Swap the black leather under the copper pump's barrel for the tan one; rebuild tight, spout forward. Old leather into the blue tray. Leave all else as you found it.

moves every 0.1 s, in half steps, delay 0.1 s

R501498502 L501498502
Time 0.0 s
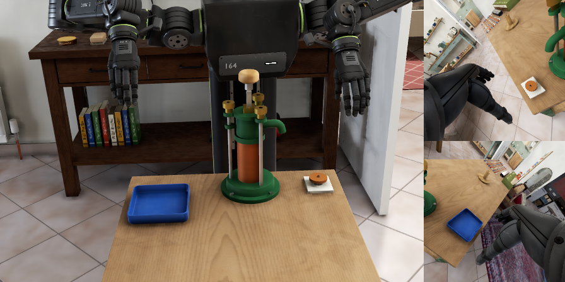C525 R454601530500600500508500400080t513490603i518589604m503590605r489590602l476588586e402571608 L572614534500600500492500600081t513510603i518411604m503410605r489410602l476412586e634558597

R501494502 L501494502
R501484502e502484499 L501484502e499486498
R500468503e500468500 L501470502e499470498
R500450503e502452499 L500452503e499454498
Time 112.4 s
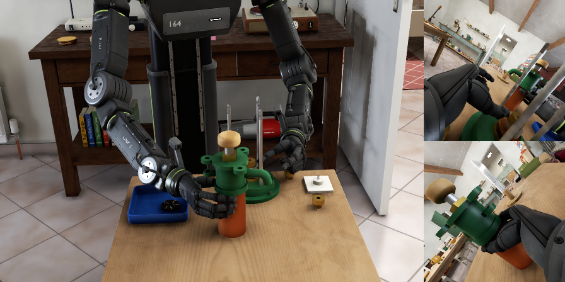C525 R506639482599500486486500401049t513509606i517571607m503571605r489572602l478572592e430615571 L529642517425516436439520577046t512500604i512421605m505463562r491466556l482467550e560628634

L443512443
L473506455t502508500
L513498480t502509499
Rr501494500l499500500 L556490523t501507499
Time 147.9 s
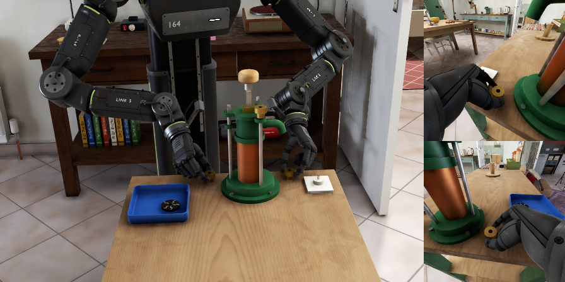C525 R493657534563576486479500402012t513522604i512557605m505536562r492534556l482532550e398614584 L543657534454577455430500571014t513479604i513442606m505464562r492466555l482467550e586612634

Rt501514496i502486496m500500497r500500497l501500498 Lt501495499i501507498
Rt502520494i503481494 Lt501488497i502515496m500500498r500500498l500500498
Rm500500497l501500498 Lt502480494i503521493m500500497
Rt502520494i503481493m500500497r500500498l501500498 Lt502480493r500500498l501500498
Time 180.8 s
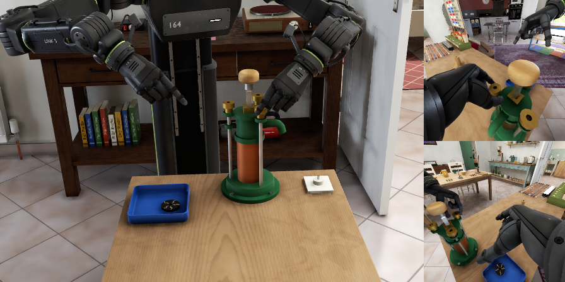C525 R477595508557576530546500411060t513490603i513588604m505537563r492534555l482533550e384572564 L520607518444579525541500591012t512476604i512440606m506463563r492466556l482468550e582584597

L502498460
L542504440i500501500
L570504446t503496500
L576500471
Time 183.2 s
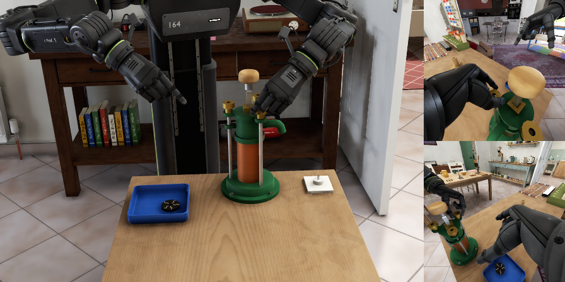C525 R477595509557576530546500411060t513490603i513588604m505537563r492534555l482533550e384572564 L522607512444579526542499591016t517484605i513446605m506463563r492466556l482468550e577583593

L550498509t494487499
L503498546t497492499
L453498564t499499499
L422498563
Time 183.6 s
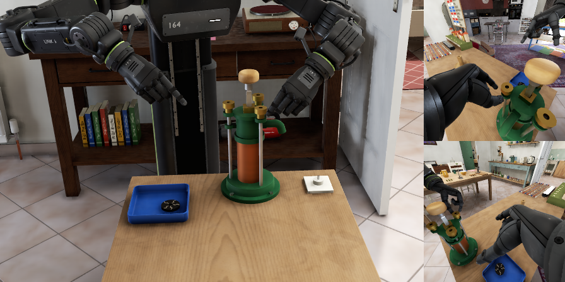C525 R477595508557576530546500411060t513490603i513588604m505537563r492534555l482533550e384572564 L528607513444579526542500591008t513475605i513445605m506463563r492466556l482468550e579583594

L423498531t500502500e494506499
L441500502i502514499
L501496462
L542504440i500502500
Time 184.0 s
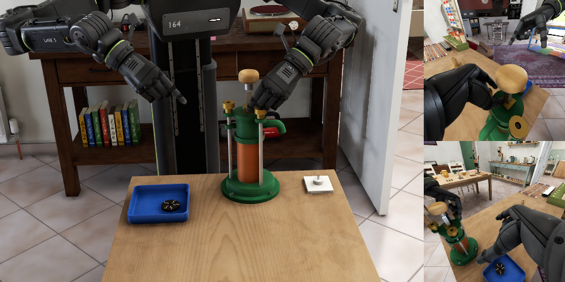C525 R477595509557576530546500411060t513490603i513588604m505537563r492534555l482533550e384572564 L519606517445579525542500591014t509480605i513445605m506463563r492466556l482468550e581584596

L571504445t503495500i500499500
L575500470
L549498511t495488498
L503498546t497492498
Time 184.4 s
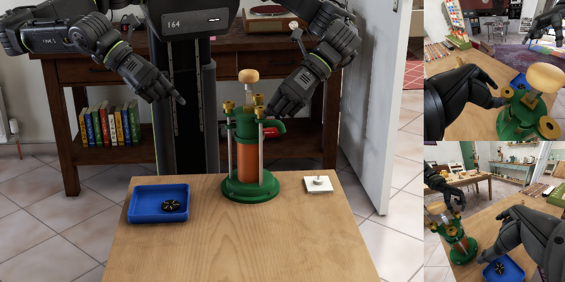C525 R477595508557576530546500411060t513490603i513588604m505537563r492534555l482533550e384572564 L528607509444579526542500591012t514479605i513445605m506463563r492466556l482468550e576582592

L452498565t499498499
L424498561t500501500e521516524
L419500532
L432500504501504502500i502512499
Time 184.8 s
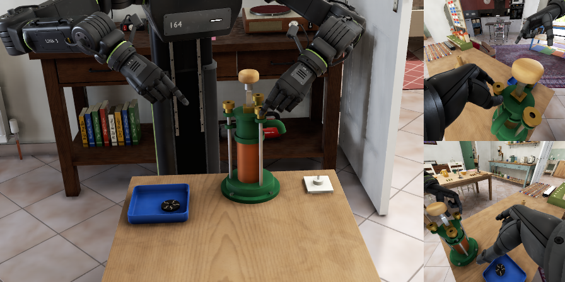C525 R479595508557577530546501411060t513490603i513588604m505537563r492534555l482533550e384572564 L524607516444579524540500591015t513475604i511432606m506463563r492466556l482468550e582584597

L493496465t500501500i502512498
L539504442i500503499
L566506451t503495500
L570502479i499498501
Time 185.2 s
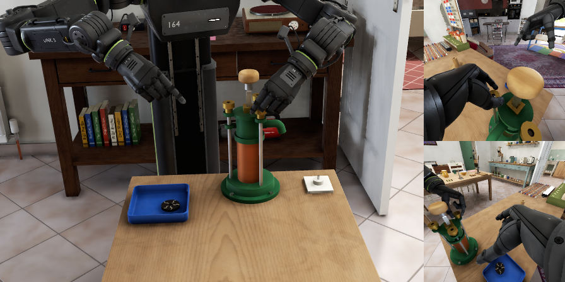C525 R477595509557576530546500411060t513490603i513588604m505537563r492534555l482533550e384572565 L522607512444579526542500591014t517481605i513447605m506463563r492466556l482468550e577583593

L559498498t493492499
Lt491489498
Lt497496499
Lt499500500
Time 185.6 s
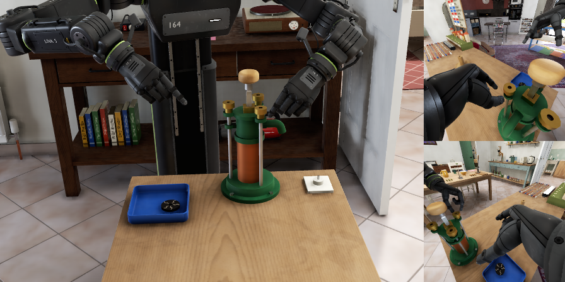C525 R478595508557576530546500411060t513490603i513588604m505537563r492534555l482533550e384572564 L530607510444579526542500591008t512475604i512445606m506463563r492466556l482468550e578582593

hold
hold
hold
hold
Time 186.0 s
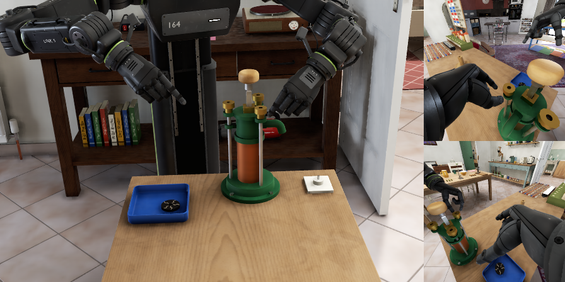C525 R477595508557576530546500411060t513490603i513588604m505537563r492534555l482533550e384572564 L530607511444579526542500591010t513476605i512445606m506463563r492466556l482468550e578582593

hold
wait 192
L504498502
L521488494t500506500i500495500
L539478485t500502500i500498500
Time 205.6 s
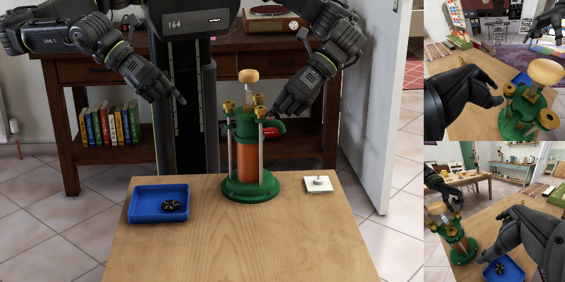C525 R477595508557576530546500411060t513490603i513588604m505537563r492534555l482533550e384572564 L531607510444579526542500591011t513477605i512444606m506463563r492466556l482468550e578582593

L562466475t500507500i500493500
L574458468t500501500i500499500
L572460469t500506500i500494500
L560466476t500510500i500490500
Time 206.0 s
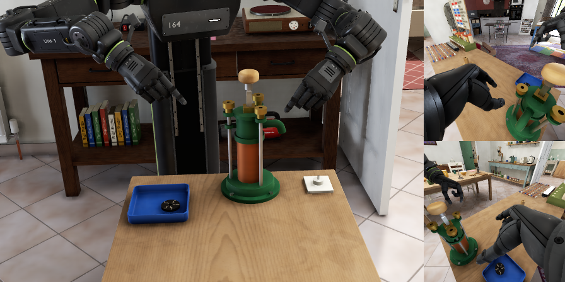C525 R477595508557576530546500411060t513490603i513588604m505537563r492534555l482533550e384572564 L542601505444579526542500591018t512482605i513439606m506463563r492466556l482468550e575575588

L537478486t500515500i500485500
Lt500518500i500483500
Lt500519499i500483499
Lt500516498i500486498
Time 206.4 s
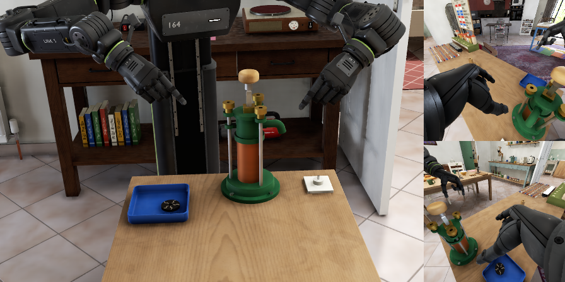C525 R477595508557576530546500411060t513490603i513588604m505537563r492534555l482533550e384572564 L546598503444579526542500591048t512501605i512419606m506463563r492466556l482468550e572571586

L501498504
hold
hold
hold
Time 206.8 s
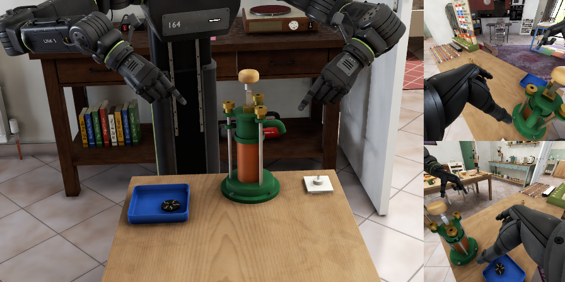C525 R477595508557576530546500411060t513490603i513588604m505537563r492534555l482533550e384572564 L546598503444579526542500591061t512511603i512411604m506463563r492466556l482468550e572571586

hold
hold
hold
hold
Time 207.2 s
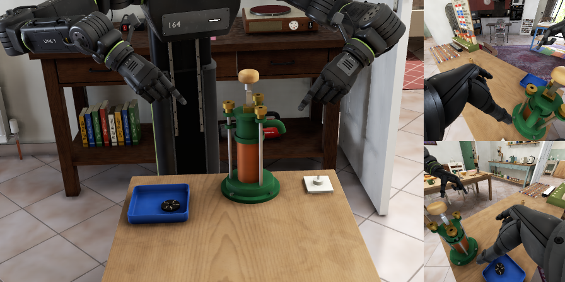C525 R477595508557576530546500411060t513490603i513588604m505537563r492534555l482533550e384572564 L546598503444579526542500591061t512511603i512411604m506463563r492466556l482468550e572571586

hold
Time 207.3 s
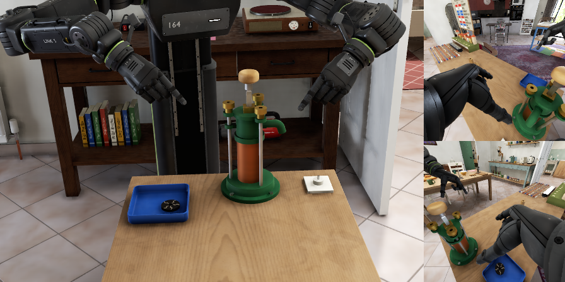C525 R477595508557576530546500411060t513490603i513588604m505537563r492534555l482533550e384572564 L546598503444579526542500591061t512511603i512411604m506463563r492466556l482468550e572571586

hold
hold
hold
hold
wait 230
done
